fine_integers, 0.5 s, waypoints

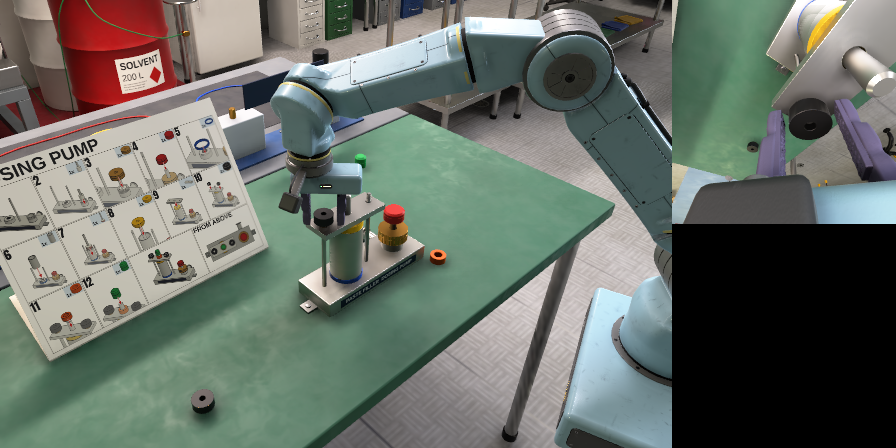R 617 203 177, 0 0 -100, -89 -45 0, 41. Base. Camera 241 816 693, 38 -71 -59, -88 -48 0
61743,20265,17739,-26750,16452,-10,4081,0,0,0

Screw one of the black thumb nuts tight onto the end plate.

59991,21275,17737,-31395,-180,8,4081,1,-6,3
